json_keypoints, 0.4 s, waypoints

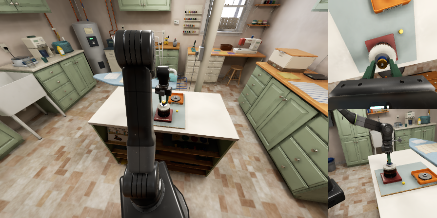R 512 -251 166, 0 0 -100, -61 -79 0, 39. Camera -90 -30 669, 70 -26 -67, -35 -94 0
{"arm": {"points": [512.5, -251.1, 285.9, 530.6, -227.6, 165.8, 494.0, -274.5, 165.9]}}

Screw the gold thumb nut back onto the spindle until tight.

{"arm": {"points": [513.3, -250.9, 285.3, 518.6, -242.3, 165.2, 507.1, -259.3, 165.3]}}
